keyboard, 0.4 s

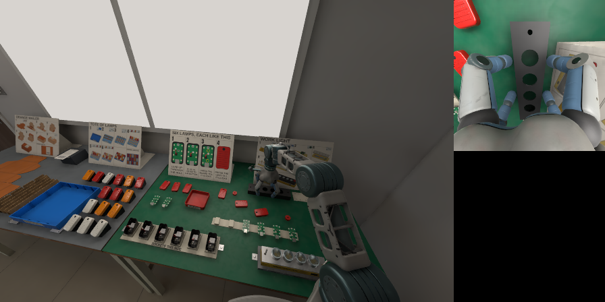R 223 675 592, 0 100 0, 83 0 55, 93, tips 0 -56 158, 56 0 157, 0 56 158, -56 0 157. Base. Camera 711, 0 57 82, 100 0 0

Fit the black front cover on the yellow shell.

> f6
